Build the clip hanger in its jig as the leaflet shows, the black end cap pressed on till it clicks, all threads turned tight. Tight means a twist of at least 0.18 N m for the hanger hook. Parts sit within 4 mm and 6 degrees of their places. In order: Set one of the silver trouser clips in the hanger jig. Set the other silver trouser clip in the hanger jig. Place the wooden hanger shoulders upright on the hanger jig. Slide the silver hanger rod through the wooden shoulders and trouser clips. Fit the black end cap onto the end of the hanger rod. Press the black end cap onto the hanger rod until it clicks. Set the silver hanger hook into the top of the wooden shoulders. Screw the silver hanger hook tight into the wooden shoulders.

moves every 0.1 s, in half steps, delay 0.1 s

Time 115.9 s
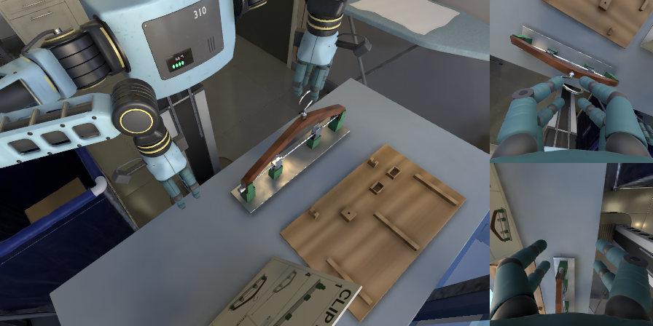C556 R458623321505600493436509576069t519457631i519543631m481543631r481458632e380568307 L532597368500600500466500406021t519519631i519481631m481481631r481518631e564552437

L498514502500354500500e493482503
L500526502500372500500e495486505
L500534502500454500500
L499532504500548500500
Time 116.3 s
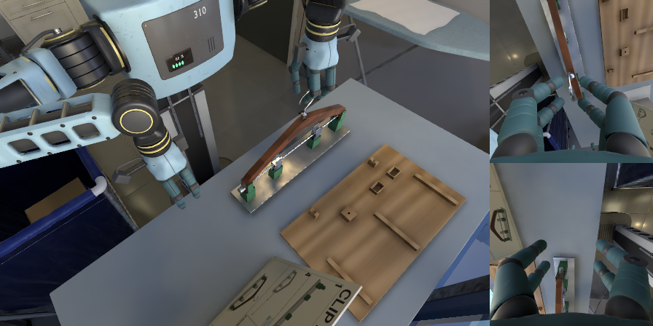C556 R458623321505600493436509576069t519457631i519543631m481543631r481458632e380568307 L532601368500600500546500411021t519519631i519481631m481481631r481518631e563549438

L499524504500614500500
L500512502500638500500
L500504502500644500500e505518495
L500502502498646500500
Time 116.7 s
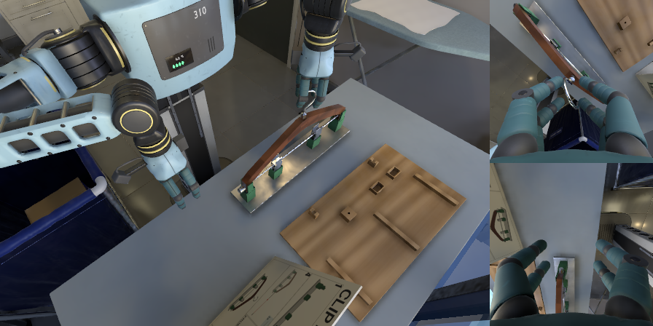C556 R458623321505600493436509576069t519457631i519543631m481543631r481458632e380568307 L532604368500600500473500404022t519519631i519481631m481481631r481519631e564553437

L499500504498646500500r500499501
L499500504500646500500i500501500e505514497
L500500502500646500500i500502500
L500500502500646500500r500497500
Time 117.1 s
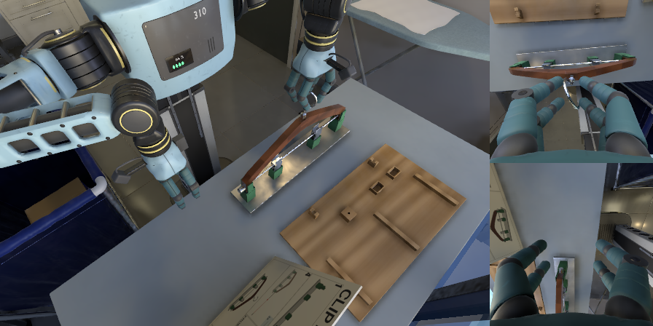C556 R458623321505600493436509576069t519457631i519543631m481543631r481458632e380568307 L532604368500600500413500451022t519519631i519481631m481481631r481520632e565556437

L500502502498646500500i500502499r500497499
L500500502498646500500r500497499e503516494
L499500504498646500500r500497499
L499500504500646500500r500497499
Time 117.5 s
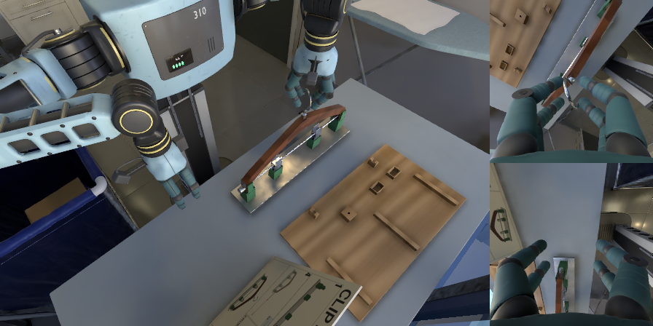C556 R458623321505600493436509576069t519457631i519543631m481543631r481458632e380568307 L532604368500600500407500538021t519519631i519481631m481481631r481519632e566559436

L499500504500646500500e501510494
L500498502500630500500
L500480502500546500500
L500464502500452500500i500502500
